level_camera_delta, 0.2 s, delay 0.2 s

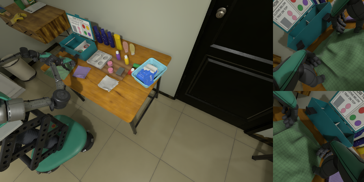R -645 798 745, 0 100 1, 17 -1 99, 34, tips 15 23 124, 21 71 125, 4 72 125, -13 72 122, -28 74 109. L -810 797 804, -1 100 1, -66 0 -75, 34, tips 15 -22 125, 21 -71 125, 4 -72 126, -13 -72 122, -28 -74 109. Base. Camera 1528, -6 86 51, 100 7 0

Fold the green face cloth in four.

R501504500500500500501t500500500i500500500m500500500r500500500l500500500 L501504500500500500501t500500500i500500500m500500500r500500500l500500500 B500500500
